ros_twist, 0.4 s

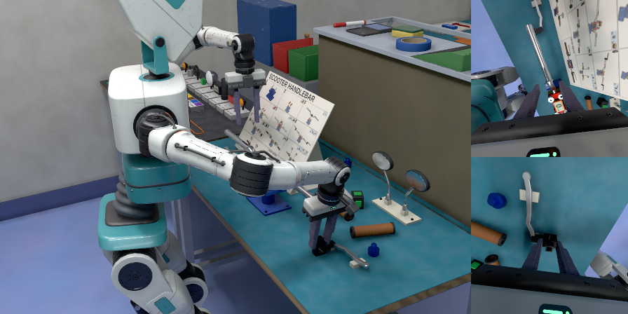R 470 -273 40, -7 25 -97, -96 -27 0, 35. L 364 192 252, 0 -6 -100, 100 7 0, 52. Base. Camera 40 -1574 930, 14 90 -41, 98 -17 -5

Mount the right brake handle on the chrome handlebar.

right_twist: {linear: {x: -0.001, y: -0.001, z: 0.091}, angular: {x: 0.00, y: 0.00, z: 0.00}}
right_gripper: {position: 0.026}
left_twist: {linear: {x: 0.000, y: 0.000, z: 0.000}, angular: {x: 0.00, y: 0.00, z: 0.00}}
left_gripper: {position: 0.052}
cmd_vel: {linear: {x: 0.000, y: 0.000}, angular: {z: 0.000}}
